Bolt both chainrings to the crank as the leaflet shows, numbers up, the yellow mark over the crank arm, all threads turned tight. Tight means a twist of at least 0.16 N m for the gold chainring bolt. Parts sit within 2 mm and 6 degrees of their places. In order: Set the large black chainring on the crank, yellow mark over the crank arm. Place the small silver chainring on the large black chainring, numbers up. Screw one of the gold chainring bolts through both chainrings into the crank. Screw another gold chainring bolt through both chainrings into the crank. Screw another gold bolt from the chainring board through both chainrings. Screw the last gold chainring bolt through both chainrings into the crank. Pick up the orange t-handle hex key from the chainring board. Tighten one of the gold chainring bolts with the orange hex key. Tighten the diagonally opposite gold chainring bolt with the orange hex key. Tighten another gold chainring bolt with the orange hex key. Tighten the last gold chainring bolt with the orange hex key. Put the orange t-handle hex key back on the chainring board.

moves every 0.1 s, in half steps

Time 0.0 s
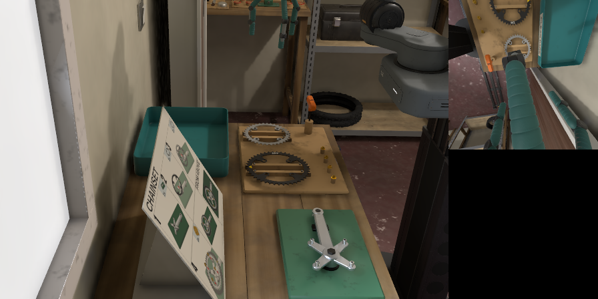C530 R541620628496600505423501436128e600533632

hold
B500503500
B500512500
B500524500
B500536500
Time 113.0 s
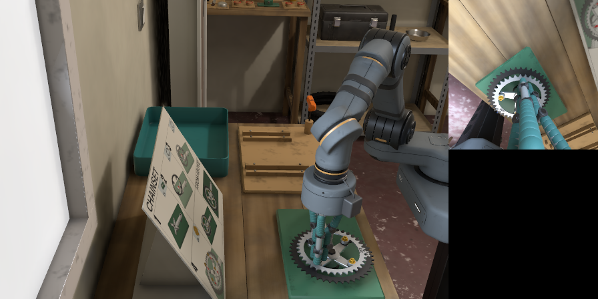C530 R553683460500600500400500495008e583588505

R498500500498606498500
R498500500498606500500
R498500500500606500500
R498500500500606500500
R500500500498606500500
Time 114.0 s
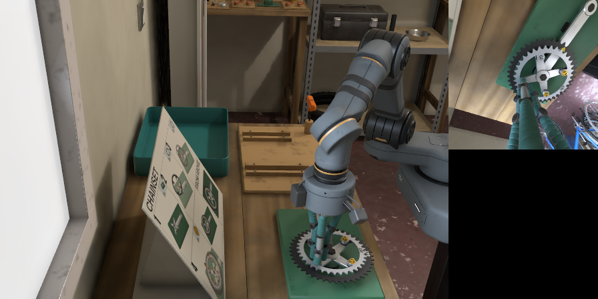C530 R553683460500600500538500593007e583588506

R500500500500606500500e501506504
R500500500500606500500
R500500500500606500500
R500500500500606500500
R500500500500606500500
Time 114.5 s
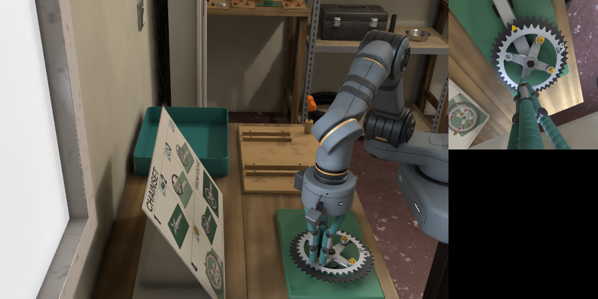C530 R553683460500600500598500518007e583589506

R500500500500606500500
R500500500500604500500
R500500500498598500500
R500500500498578500510
R500500500500514500509
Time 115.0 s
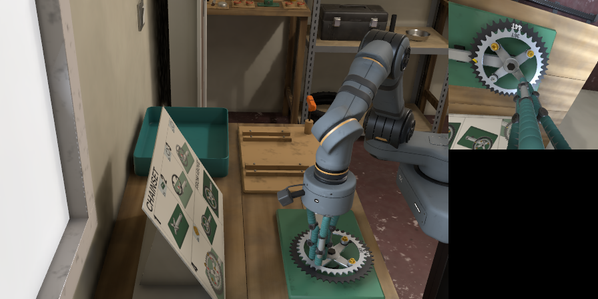C530 R553683460499600500580501440012e583589506

R500500500500448500500
R500500500500412500500
R500500500500398500500
R500500500500394500500
R498500500500394502500
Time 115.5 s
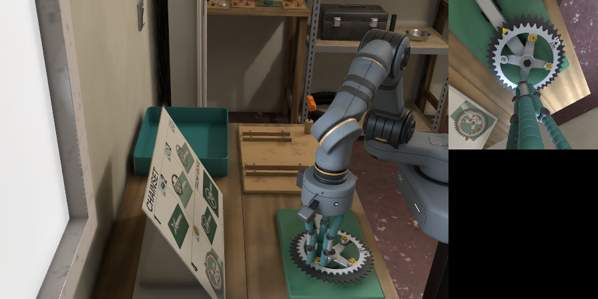C530 R553683460500600500597500522017e583588506

R500500500500394502500
R500500500502394500500
R500500500502394500500e500506502
R500500500500394500500
R500500500500394500500
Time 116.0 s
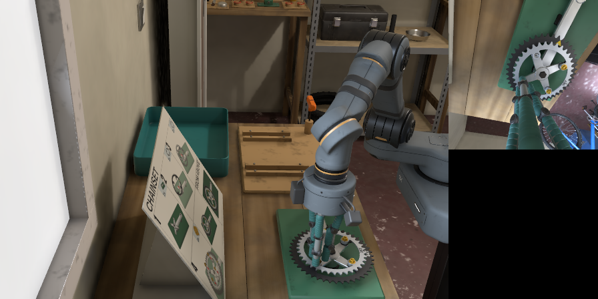C530 R553683460500600500534500594017e583589506

R500500500500394500500
R500500498500394500500
R500500500500394500500
R500500500500392500500
R500500500500394500500
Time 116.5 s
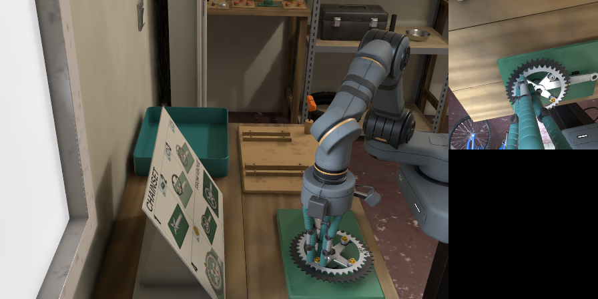C530 R553683460500600500438500579017e583588506

R500500500500394502500
R500500500500394502500
R500500500500394500500
R500500500500394500500
R500500500502394500500
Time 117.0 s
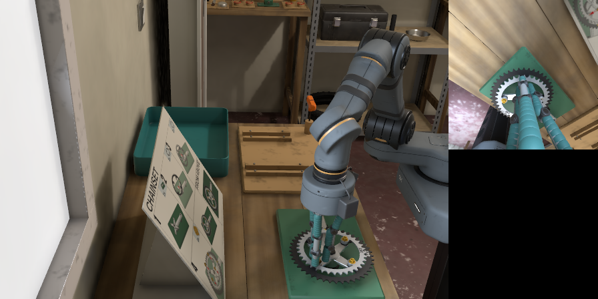C530 R553683460500600500400500491017e583588506

R500500502502394500500
R500500500500394500500
R500502500500394500500
R500500500500394502500
R500500500500394502500
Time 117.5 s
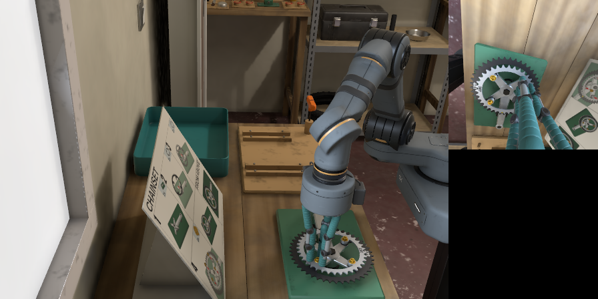C530 R553683460500600500454500411017e583588505

R500500500500394500500
R500500500500396500500e499506504
R500500500500402502500
R500500502500416502500
R500500500500450500500
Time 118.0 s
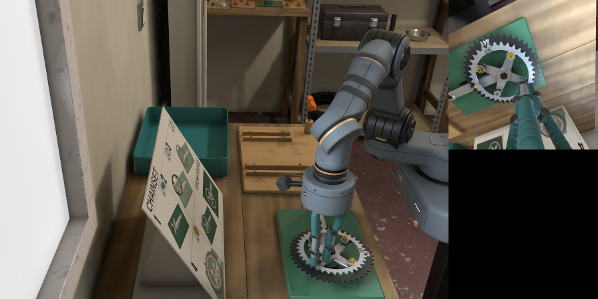C530 R553683460500600500539500408017e583588506

hold
hold
hold
R500500498500536500484
R500500498500572500500
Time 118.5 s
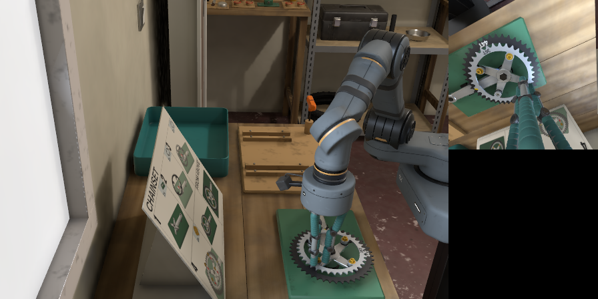C530 R553683460500600500524500403015e583588505

R500500500500592500500
R500500500500602500500
R500500500500606498500
R500500500500606498500
R500500500500606500500
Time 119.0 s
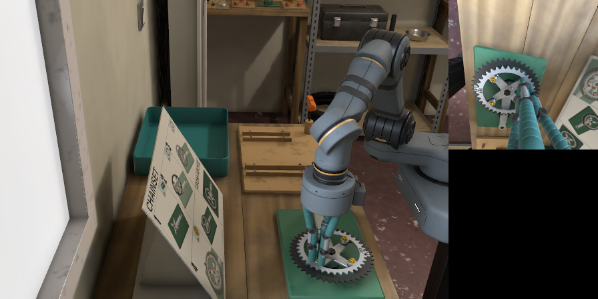C530 R553683460500600500434500425009e583588505

R500500500500606500500
R500500500500606498500
R500500500498606498500e499504506
R500500500498608500500
R500500500498606500500
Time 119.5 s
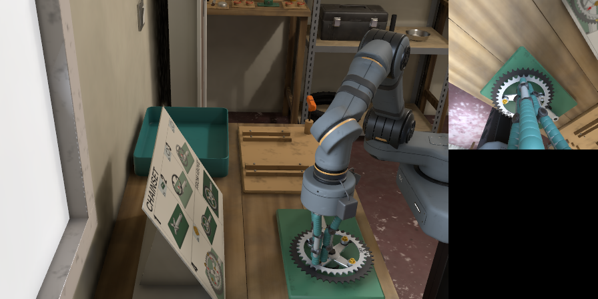C530 R553683460500600500401500516008e583588506

R500500500500606498500
R500500500500606498500
R500500500500606500500
R500500500500606500500
R500500500500606500500
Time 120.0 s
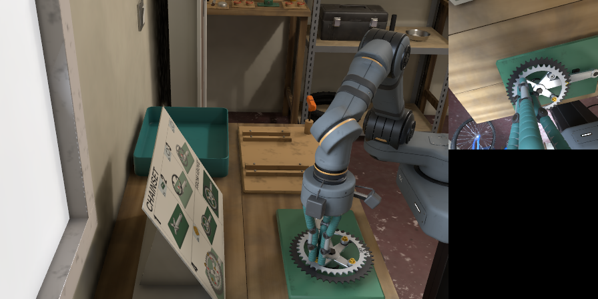C530 R553683460500600500460500592008e583588506

R500500500500606500500e501506504
R500500500500606500500
R500500500498606500500
R500500500498606500500
R498500500500606500500
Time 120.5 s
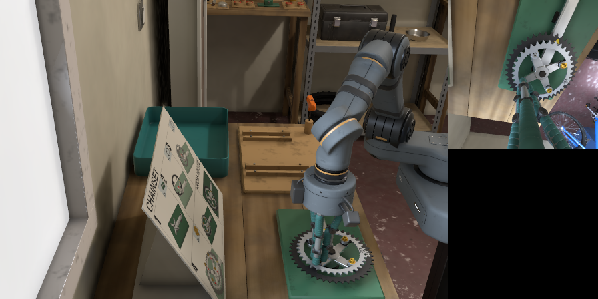C530 R553683460499600500555500583008e583588506

R498500500500606498500
R498500500500608500500
R498500500500608500500
R498500500500606500500
R498500500500606500500
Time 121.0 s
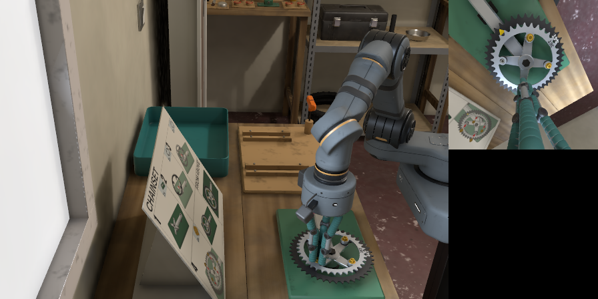C530 R553683460500600500600500497008e583588506

R498500500500604500500
R498500500500596500500
R498500500500576500510e499510504
R500500500500514500508
R500500502500448500500
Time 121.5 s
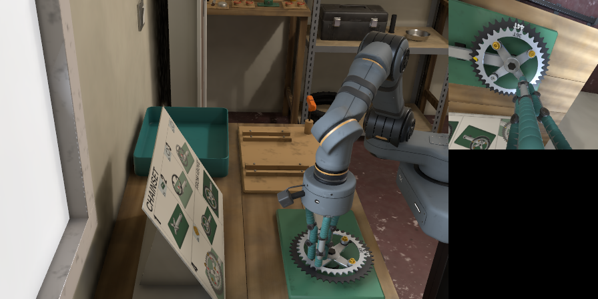C530 R553683460500600500586501449016e583590506

R500502500500412500500
R500500498500398500500
R500500500500394500500
R500500500500394500500
R500500500500394502500
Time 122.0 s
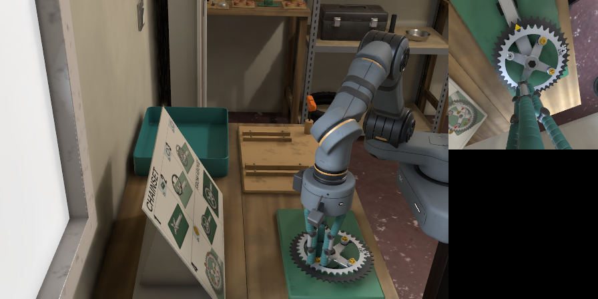C530 R553683460500600500591500542016e583589506

R500500500500394502500
R502500500500394500500
R500500500500394500500
R500500500500394500500
R500500500500394500500
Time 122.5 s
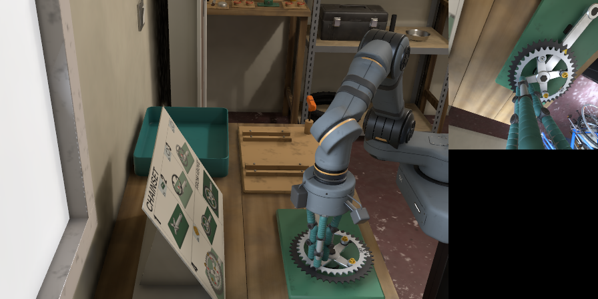C530 R553683460500600500514500599016e583588506

R500500500500394502500
R500500500500394502500
R500500500502394500500
R500500500502394500500
R500500500500394500500
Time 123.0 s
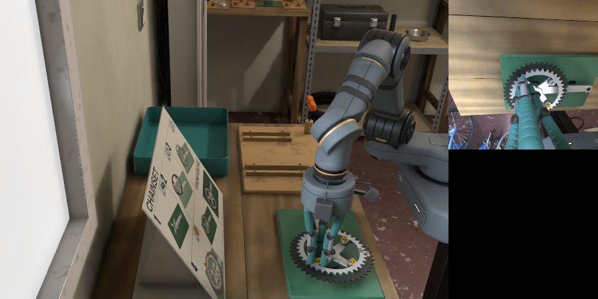C530 R553683460500600500424500565016e583588506

R500500500500394500500
R500500500500394500500
R500500500500394502500
R500500502500394502500
R500500500500394500500
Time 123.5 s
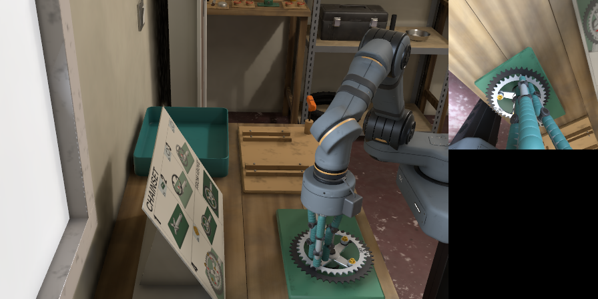C530 R553683460500600500404500471016e583587506

R498500500502394500500
R500500500502394502500e502506502
R502500500500394502500
R502500502500394500500
R498500500500394500500
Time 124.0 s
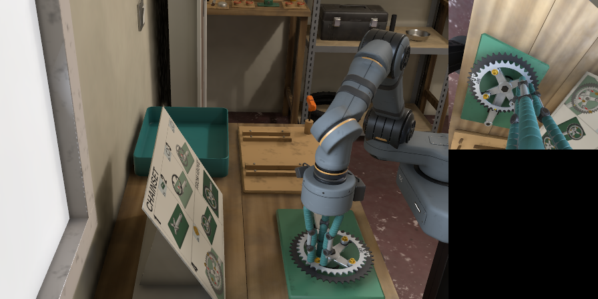C530 R553683461500600500473500404016e583588506

R498500498500394500500
R500500500500402500500
R500500500500416502500
R500500500500450502500
hold
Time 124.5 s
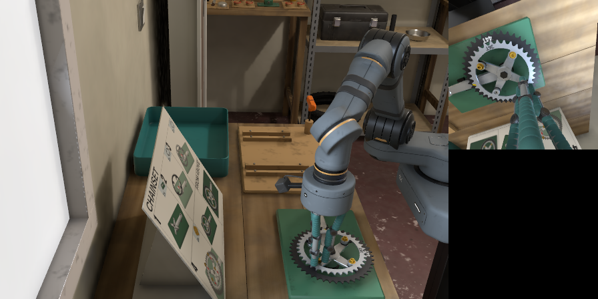C530 R553683460500600500542500409016e583588506

hold
hold
R500500500500536500484
R500500500500574498500
R500500500500594498500
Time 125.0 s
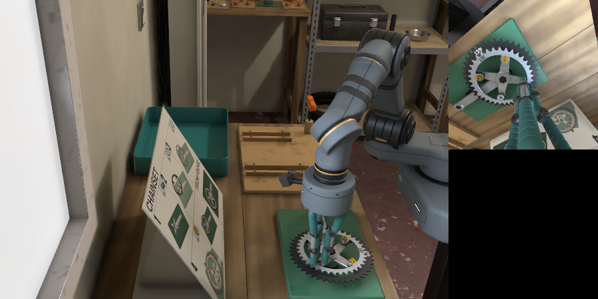C530 R553683460500600500507500400010e583588505

R500500500500602500500
R500500500500604500500
R500500500500606498500
R500500500500606498500e498506502
R500500500500606500500
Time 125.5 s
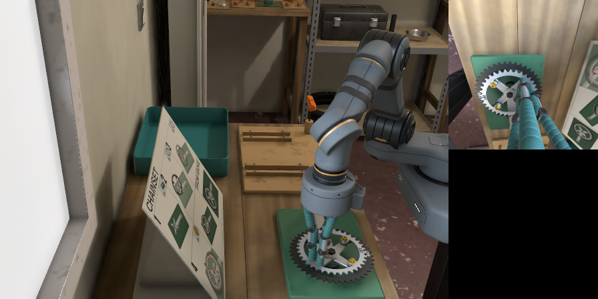C530 R553683460500600501420501439009e583588505

R500500500498606500500
R500500500498606498500
R500500500500606498500
R500500500500606500500
R500500500500606500500
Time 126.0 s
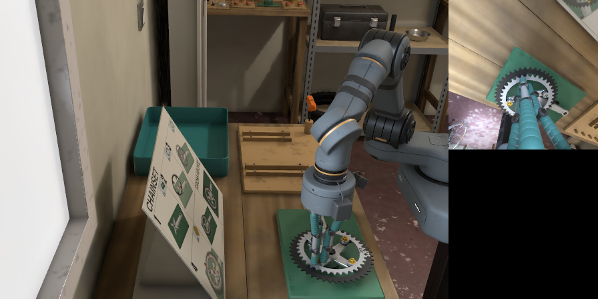C530 R553683460500600500406500535008e583588506

R500500500500606500500
R500500500500606498500
R500500500498606500500
R500500500498606500500e501506506
R500500500500606500500
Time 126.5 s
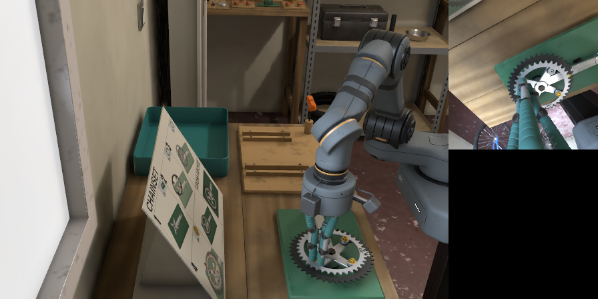C530 R553683460500600500479500598007e583588506

R500500500500606498500
R500500500500606500500
R500500500500606500500
R500500500500606500500
R500500500500608500500
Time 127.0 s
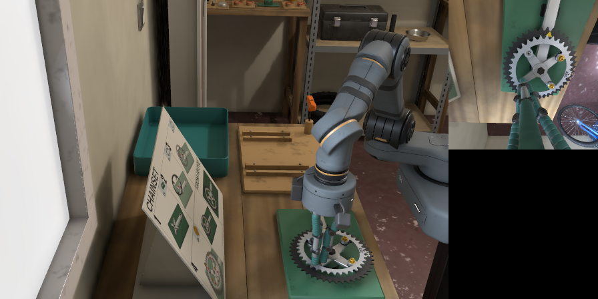C530 R553684460499600500571500570007e583588506

R500500500498606500500
R500500500498606500500
R500500500500606498500
R500500500500606498500
R500500500500604500500e500506502
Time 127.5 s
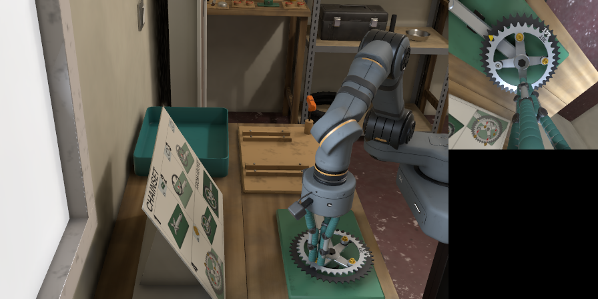C530 R553684460500600500598500478007e583588506

R500500500500596500500
R500500500500584500500
R500500500500550500500
R500500500500518500500
hold
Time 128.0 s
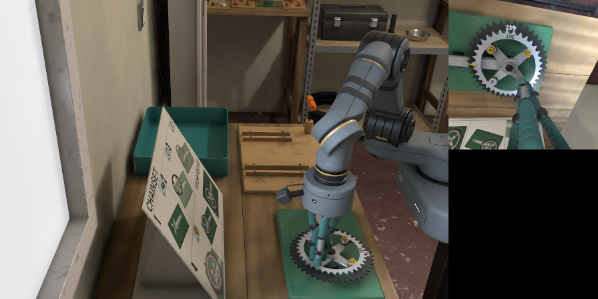C530 R553684460499600501575501434007e583589506

hold
R500500500500498500510
R500500500500500500509
hold
hold
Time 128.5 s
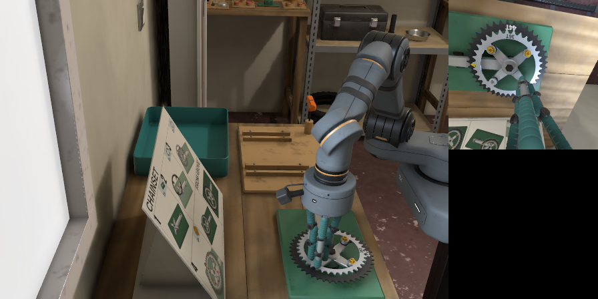C530 R553684460499600501575501434017e583589506

R500498500500498500510
R500484500
R501466504498498500500
R502452529495488505500
R503446558491476513500
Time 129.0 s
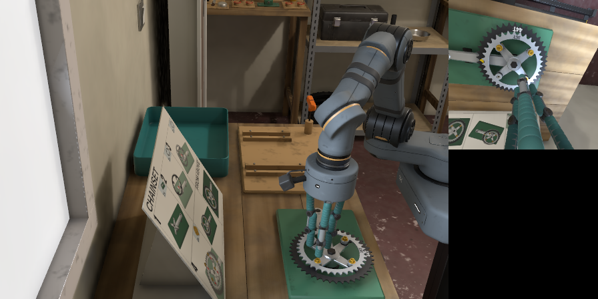C530 R554676464497600498580501439026e586586511

R498454583486466528500
R489468596484458542500
R476480601490454549500
R464488601500454551500
R465494601512456541500
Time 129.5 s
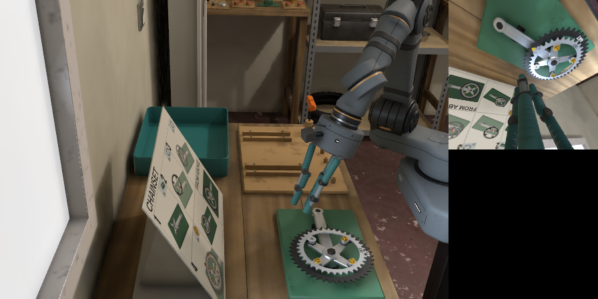C530 R548669491462591482591533475026e605576544

R477498604524460531500
R493500607533464521500
R507500607536466511500
R513500611538468506500
R514500611538470504500
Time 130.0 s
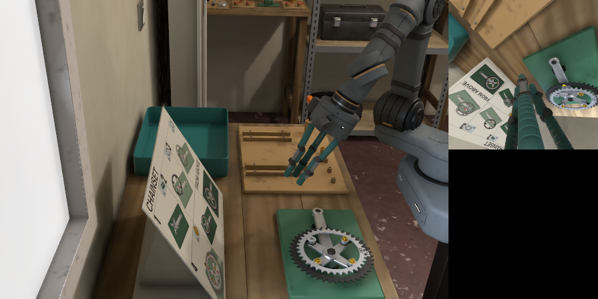C530 R548669520453588493586547519026e618575559

R516500611539470500500
R518502612539470498500
R519502610540470496500
R521500610538470493500e540500516
R523500609536470491500e538500516
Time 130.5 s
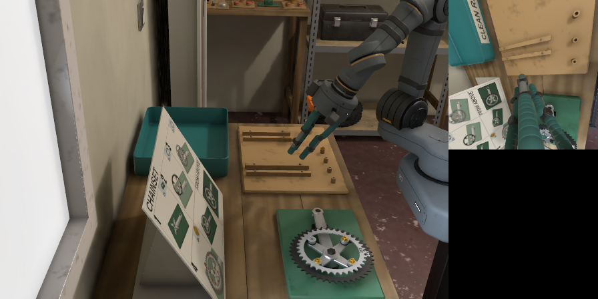C530 R553669550455589510575532558026e630575567

R528500606535470487500e533500507
R542500606531470478500e527502505
R546502597523468468500
R557508591514468462500
R558508585504466462500
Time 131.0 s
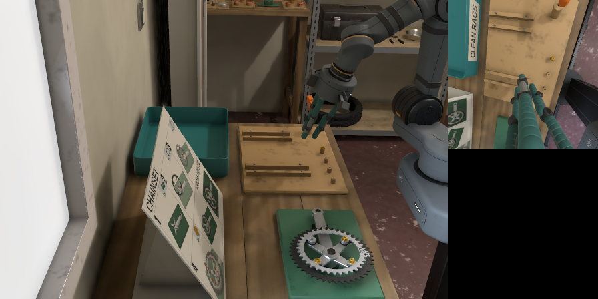C530 R566670577475595518558500582026e637575569

R562518578494462460500
R567528575485460462500
R556544566484464470500
R538560555485468481500e457516542
R520558535492476490500
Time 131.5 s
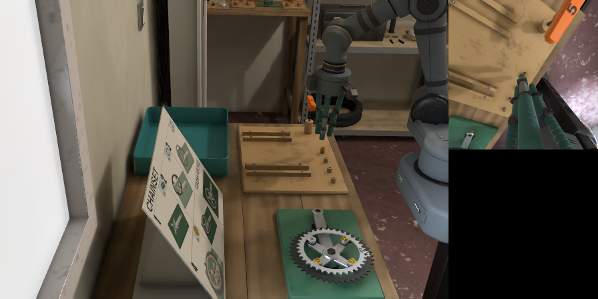C530 R580681594499600499529501596026e628577576

R509544514499488496500
R502526502502494500500
hold
hold
hold
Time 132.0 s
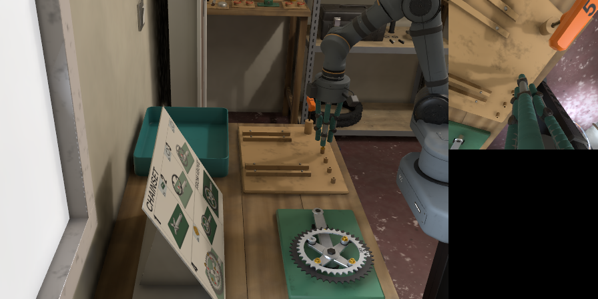C530 R580686595500600499525501597027e625578578

hold
hold
hold
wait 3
R500510498500500498494
R503520496
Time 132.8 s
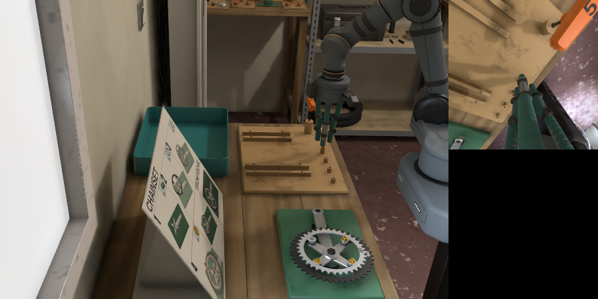C530 R580687595500600500525500597026e624578578

R500524498502500498500
R500522500
R500514498
hold
hold
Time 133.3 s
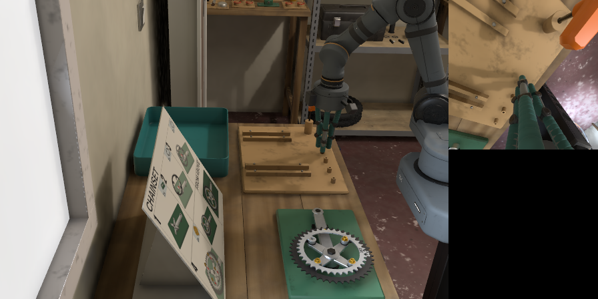C530 R580691594501600501525499597020e622579579

R500498500500500500480
hold
hold
hold
hold
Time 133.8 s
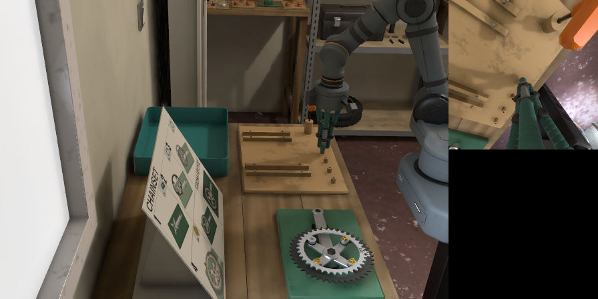C530 R580691594501600501525499597009e622579579

hold
hold
hold
hold
hold
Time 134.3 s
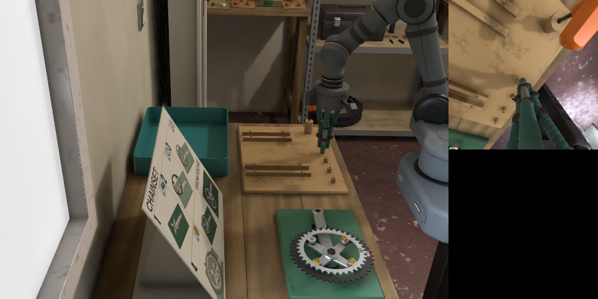C530 R580691594501600501525499597007e622579579

R500484500
R498464500500494500500
R489440492507474505500
R476426479515454509500
R455430460525436515500
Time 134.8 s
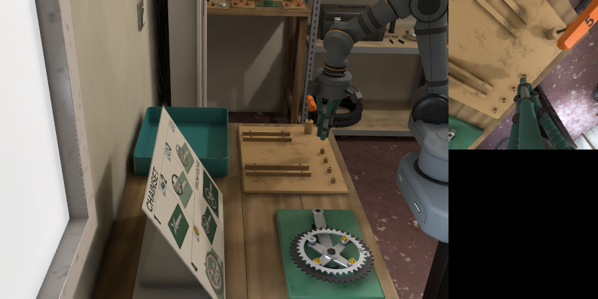C530 R578679592496600506506494600007e630576574

R435444448536424522500
R425462434538418524500
R426476422535418521500
R434488411529420516500
R446494403525420509500
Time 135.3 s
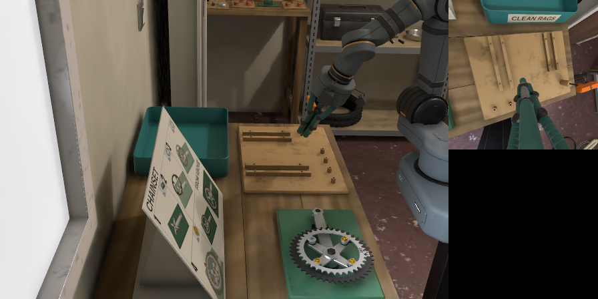C530 R560670574465591524443459571007e635575569

R459496398520422502500
R468498394517424495500
R473500393516424493500
R473502393517424495500
R477500391517422497500
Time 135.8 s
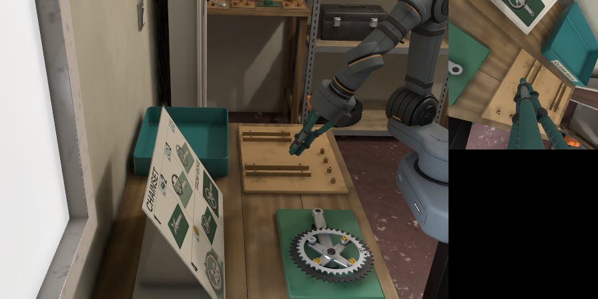C530 R550669545454588509412454507007e627575566

R479500392519422498500
R479500392518424500500
R479500392520422502500
R489500394521422498500
R499502394522422492500
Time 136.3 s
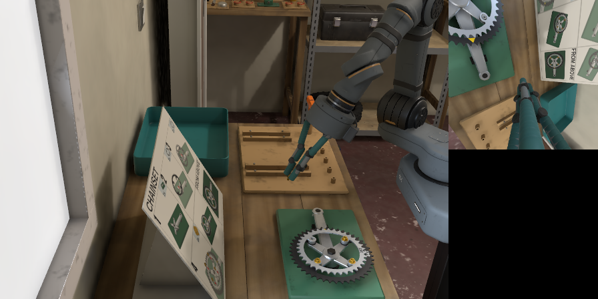C530 R545669516455589493433461437007e615575557

R514504399524420482500
R529506406527418475500
R536510409529418467500
R536516413530418463500
R521526416525424468500
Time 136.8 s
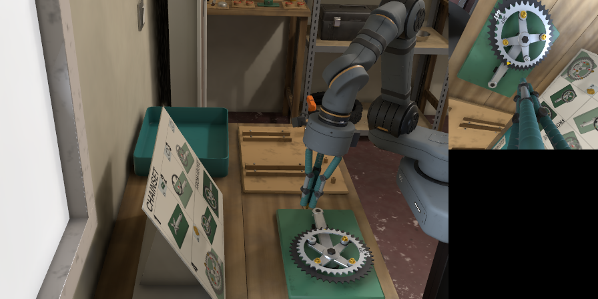C530 R553671490488599494491493401007e597578536

R507536426519436477500e434538403
R501540453511458488500e458534436
R499534484503480496500
R498518500498494502500
R500506502498498502500
